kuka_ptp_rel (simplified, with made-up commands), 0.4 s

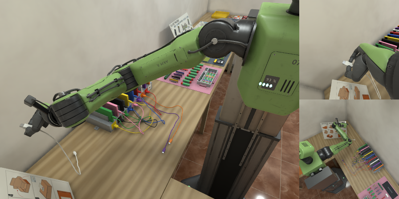R joints 12 57 102 -109 150, 449 -611 364, 57 -55 -61, -75 -66 -11, 4, tips 17 33 107, 18 59 108, 7 45 63, -10 43 56. Torso joints 839. Base. Camera 624 -93 789, -68 -37 -63, -46 89 -2

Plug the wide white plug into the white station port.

PTP_REL {A1 -2.13, A2 2.02, A3 13.16, A4 2.67, A5 0.14}
GRIP(0.0)
